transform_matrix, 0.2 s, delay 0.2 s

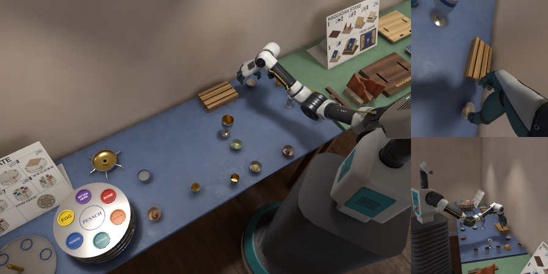R 575 -458 123, -5 -34 -94, 80 55 -24, 72, tips 15 3 124, 21 90 125, 4 90 126, -13 91 122, -28 92 108. Base. Camera 301 597 1268, 23 -47 -85, -88 -47 2
matrix: -0.597 0.801 -0.046 0.575 0.763 0.549 -0.341 -0.458 -0.248 -0.238 -0.939 0.123; gripper: 0.072; thumb: 0.015 0.003 0.124; index: 0.021 0.090 0.125; middle: 0.004 0.090 0.126; ring: -0.013 0.091 0.122; little: -0.028 0.092 0.108
base: 0.000 0.000 0.000

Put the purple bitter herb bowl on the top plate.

matrix: -0.339 0.940 -0.049 0.580 0.931 0.328 -0.159 -0.495 -0.133 -0.100 -0.986 0.099; middle: 0.004 0.091 0.126
